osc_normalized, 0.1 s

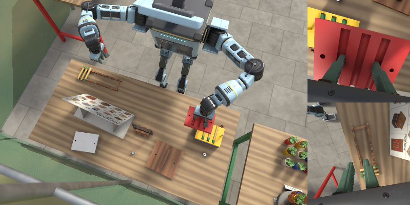R 396 -398 318, 0 0 -100, 100 0 0, 20. L 527 323 228, 10 -2 -99, 2 -100 2, 56. Base. Camera 946 215 1540, -30 -15 -94, -35 94 -3

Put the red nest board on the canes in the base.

[0.000, 0.000, 0.000, 0.000, 0.000, 0.000, 0.64, 0.043, 0.135, -0.007, -0.002, 0.034, -0.001, 0.17, 0.000, 0.000, 0.000]
